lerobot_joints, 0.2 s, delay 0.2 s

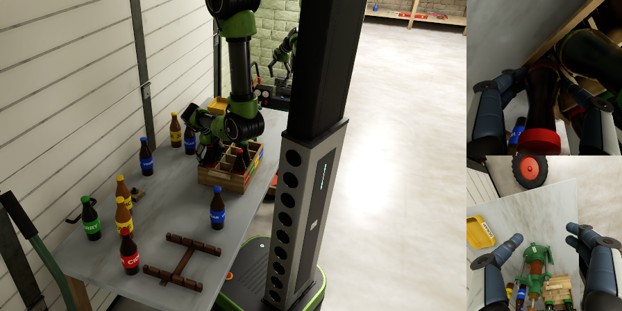R joints 52 15 81 36 -80 113, 446 -580 243, 0 0 -100, -97 -24 0, 68, tips 0 -43 145, 12 42 147, -12 42 147. L joints -13 -17 95 38 -88 73, 296 104 112, 0 2 -100, -42 -91 -2, 51, tips 0 34 145, 12 -33 147, -12 -35 147. Torso joints 837. Base. Camera -654 1040 1040, 54 -62 -56, -74 -67 2
{"right_j1.pos": 51.6, "right_j2.pos": 15.0, "right_j3.pos": 81.5, "right_j4.pos": 36.3, "right_j5.pos": -79.6, "right_j6.pos": 113.4, "right_grip.pos": 54, "right_thumb_x.pos": 0.0, "right_thumb_y.pos": -42.9, "right_thumb_z.pos": 145.4, "right_index_x.pos": 11.5, "right_index_y.pos": 42.1, "right_index_z.pos": 146.9, "right_middle_x.pos": -11.5, "right_middle_y.pos": 42.1, "right_middle_z.pos": 146.9, "left_j1.pos": -12.8, "left_j2.pos": -17.3, "left_j3.pos": 94.5, "left_j4.pos": 38.0, "left_j5.pos": -87.6, "left_j6.pos": 72.9, "left_grip.pos": 40, "left_thumb_x.pos": 0.0, "left_thumb_y.pos": 33.8, "left_thumb_z.pos": 144.9, "left_index_x.pos": 11.5, "left_index_y.pos": -33.4, "left_index_z.pos": 146.7, "left_middle_x.pos": -11.5, "left_middle_y.pos": -34.6, "left_middle_z.pos": 146.6, "t1.pos": 836.8, "forward.pos": 0.0, "left.pos": 0.0, "turn_left.pos": 0.0}

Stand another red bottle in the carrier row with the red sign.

{"right_j1.pos": 51.7, "right_j2.pos": 15.0, "right_j3.pos": 81.5, "right_j4.pos": 36.3, "right_j5.pos": -79.6, "right_j6.pos": 113.4, "right_grip.pos": 54, "right_thumb_x.pos": 0.0, "right_thumb_y.pos": -43.2, "right_thumb_z.pos": 145.4, "right_index_x.pos": 11.5, "right_index_y.pos": 42.5, "right_index_z.pos": 146.9, "right_middle_x.pos": -11.5, "right_middle_y.pos": 42.5, "right_middle_z.pos": 146.9, "left_j1.pos": -12.8, "left_j2.pos": -19.2, "left_j3.pos": 106.7, "left_j4.pos": 38.1, "left_j5.pos": -95.9, "left_j6.pos": 79.0, "left_grip.pos": 42, "left_thumb_x.pos": 0.0, "left_thumb_y.pos": 34.8, "left_thumb_z.pos": 144.9, "left_index_x.pos": 11.5, "left_index_y.pos": -35.0, "left_index_z.pos": 146.7, "left_middle_x.pos": -11.5, "left_middle_y.pos": -35.2, "left_middle_z.pos": 146.6, "t1.pos": 836.8, "forward.pos": 0.2, "left.pos": 0.0, "turn_left.pos": 0.0}
